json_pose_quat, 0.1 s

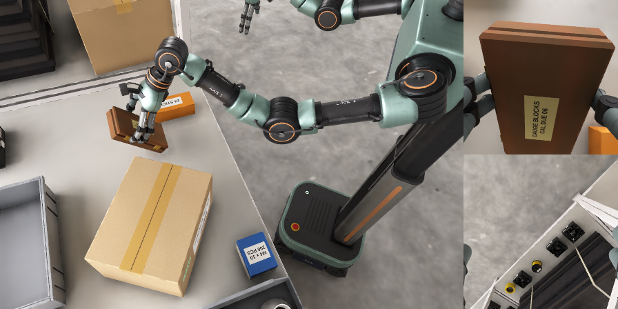R 658 -237 1162, 0 0 -100, 0 100 0, 126, tips 0 -75 146, 12 74 147, -12 74 147. L 721 490 1261, 38 39 -84, 72 -69 0, 84, tips 0 52 146, 12 -49 146, -12 -50 147. Camera 292 900 1958, 18 -52 -83, -91 -40 5
{"right": {"position": [0.658, -0.237, 1.162], "rotation": [0.001, 0.000, -1.000, 0.001], "gripper": 0.126, "thumb": [0.000, -0.075, 0.146], "index": [0.012, 0.074, 0.147], "middle": [-0.012, 0.074, 0.147]}, "left": {"position": [0.721, 0.490, 1.261], "rotation": [0.110, -0.882, -0.375, -0.261], "gripper": 0.084, "thumb": [0.000, 0.052, 0.146], "index": [0.012, -0.049, 0.146], "middle": [-0.012, -0.050, 0.147]}}

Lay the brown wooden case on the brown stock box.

{"right": {"position": [0.657, -0.237, 1.162]}, "left": {"position": [0.719, 0.489, 1.263], "gripper": 0.070, "thumb": [0.000, 0.027, 0.144], "index": [0.012, -0.029, 0.145], "middle": [-0.012, -0.032, 0.146]}}
